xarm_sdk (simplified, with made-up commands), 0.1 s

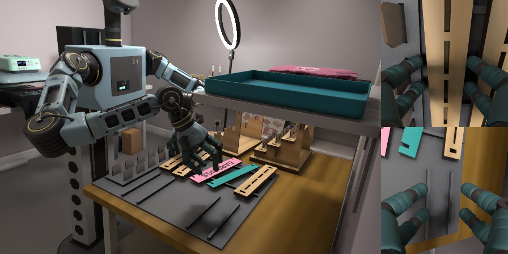R 551 -211 134, 47 24 -85, 88 -8 47, 38, tips 18 -27 131, 19 27 131, -19 27 131, -19 -28 131. L 361 15 30, 0 0 -100, 99 -11 0, 50, tips 19 33 131, 19 -33 131, -19 -33 131, -19 33 131. Base. Camera 772 -860 470, -38 87 -31, 91 41 5
right.set_servo_cartesian([551.3, -211.3, 133.9, 151.0, -14.6, 92.6])
right.set_gripper_position(290)
right.move_thumb(18.5, -27.1, 131.2)
right.move_index(18.6, 27.3, 131.0)
right.move_middle(-18.6, 27.1, 130.8)
right.move_ring(-18.6, -27.9, 131.1)
left.set_servo_cartesian([361.3, 14.8, 30.3, -180.0, 0.0, 84.0])
left.set_gripper_position(383)
left.move_thumb(18.9, 33.1, 131.3)
left.move_index(18.6, -33.4, 130.9)
left.move_middle(-18.6, -33.1, 130.8)
left.move_ring(-18.6, 33.5, 131.1)
base.move(0.0, 0.0, 0.0)

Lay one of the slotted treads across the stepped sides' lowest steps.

right.set_servo_cartesian([551.3, -211.2, 133.9, 151.0, -14.5, 92.6])
right.set_gripper_position(292)
right.move_thumb(18.5, -27.6, 131.1)
right.move_index(18.6, 27.8, 130.9)
right.move_middle(-18.6, 27.2, 130.8)
right.move_ring(-18.6, -28.6, 131.0)
left.set_servo_cartesian([361.3, 14.3, 30.1, -180.0, 0.0, 83.9])
left.set_gripper_position(368)
left.move_thumb(18.9, 30.7, 131.3)
left.move_index(18.6, -31.1, 130.9)
left.move_middle(-18.6, -30.7, 130.9)
left.move_ring(-18.6, 31.2, 131.1)
base.move(0.1, 0.0, 0.0)
